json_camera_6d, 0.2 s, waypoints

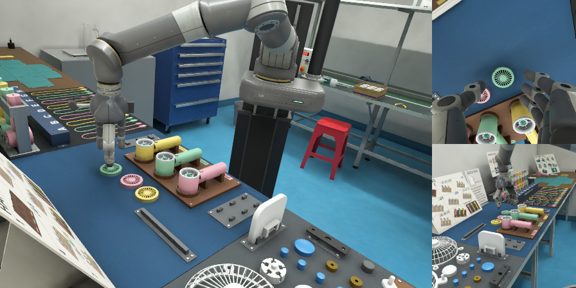R -309 18 904, -13 89 43, -25 -45 86, 74, tips 0 -50 176, 30 48 178, 0 48 178, -30 48 178. Base. Camera 502, 12 -90 -42
{"arm": {"position": [-0.309, 0.018, 0.904], "rotation": [-0.959, -0.002, -0.283, -0.251, -0.452, 0.856], "gripper": 0.074, "thumb": [0.000, -0.050, 0.176], "index": [0.030, 0.048, 0.178], "middle": [0.000, 0.048, 0.178], "ring": [-0.030, 0.048, 0.178]}, "base": [0.000, 0.000, 0.000]}

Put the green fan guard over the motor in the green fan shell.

{"arm": {"position": [-0.309, 0.022, 0.906], "rotation": [-0.964, -0.012, -0.264, -0.231, -0.452, 0.862], "gripper": 0.075, "thumb": [0.000, -0.050, 0.176], "index": [0.030, 0.047, 0.178], "middle": [0.000, 0.047, 0.178], "ring": [-0.030, 0.048, 0.178]}, "base": [0.000, 0.000, 0.000]}
